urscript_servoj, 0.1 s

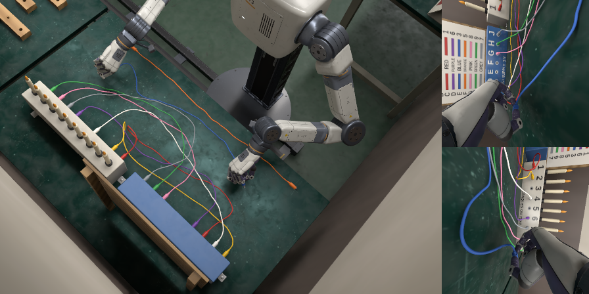R joints -1 39 -6 119 8 -59 -25, 539 -377 52, 43 -62 -66, 81 58 0, 2, tips 17 35 106, 19 57 108, 6 45 62, -11 43 56, -22 42 51. L joints 4 42 -20 127 6 -75 -5, 493 303 44, 29 55 -79, -87 50 3, 2, tips 17 -35 106, 19 -57 108, 7 -46 62, -10 -43 56, -22 -42 51. Torso joints 636. Base. Camera 933 434 1490, -31 -18 -93, -68 73 9
servoj([-0.0171, 0.6751, -0.1081, 2.0746, 0.1375, -1.0236, -0.4411]) # right
rq_move(251) # right
set_thumb([0.017, 0.035, 0.106]) # right
set_index([0.019, 0.057, 0.108]) # right
set_middle([0.006, 0.045, 0.062]) # right
set_ring([-0.011, 0.043, 0.056]) # right
set_little([-0.022, 0.042, 0.051]) # right
servoj([0.0752, 0.7299, -0.3562, 2.2203, 0.1012, -1.3150, -0.0846]) # left
rq_move(251) # left
set_thumb([0.017, -0.035, 0.106]) # left
set_index([0.019, -0.057, 0.108]) # left
set_middle([0.007, -0.046, 0.062]) # left
set_ring([-0.010, -0.043, 0.056]) # left
set_little([-0.022, -0.042, 0.051]) # left
set_torso([0.636])
set_base([0.000, 0.000, 0.0000])

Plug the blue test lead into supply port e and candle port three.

servoj([0.0881, 0.6814, -0.2142, 2.0418, 0.2230, -1.0015, -0.5179]) # right
rq_move(255) # right
set_thumb([0.019, 0.046, 0.100]) # right
set_index([0.021, 0.047, 0.102]) # right
set_ring([-0.011, 0.044, 0.055]) # right
set_little([-0.021, 0.042, 0.051]) # right
servoj([0.1804, 0.7588, -0.3788, 2.1298, 0.2946, -1.2201, -0.2144]) # left
rq_move(255) # left
set_thumb([0.019, -0.050, 0.097]) # left
set_index([0.021, -0.043, 0.099]) # left
set_ring([-0.010, -0.044, 0.056]) # left
set_little([-0.021, -0.042, 0.051]) # left
set_base([0.000, 0.000, 0.0001])
